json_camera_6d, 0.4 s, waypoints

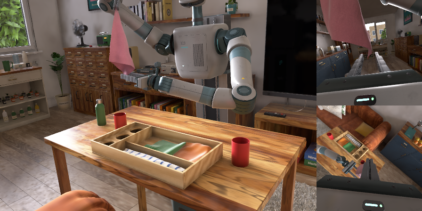R -191 -453 1212, -13 93 -34, -99 -10 11, 2. L -161 -154 1360, -77 -24 59, 64 -25 73, 45. Base. Camera 460, -6 -96 -28
{"right": {"position": [-0.191, -0.453, 1.212], "rotation": [-0.065, -0.354, -0.933, -0.990, -0.096, 0.106], "gripper": 0.002}, "left": {"position": [-0.161, -0.154, 1.360], "rotation": [0.026, -0.940, -0.342, 0.639, -0.247, 0.729], "gripper": 0.045}, "base": [0.000, 0.000, 0.000]}

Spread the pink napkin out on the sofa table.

{"right": {"position": [-0.190, -0.453, 1.212], "rotation": [-0.064, -0.355, -0.933, -0.990, -0.096, 0.105], "gripper": 0.003}, "left": {"position": [-0.161, -0.154, 1.360], "rotation": [0.025, -0.941, -0.337, 0.637, -0.245, 0.731], "gripper": 0.005}, "base": [0.000, 0.000, 0.000]}
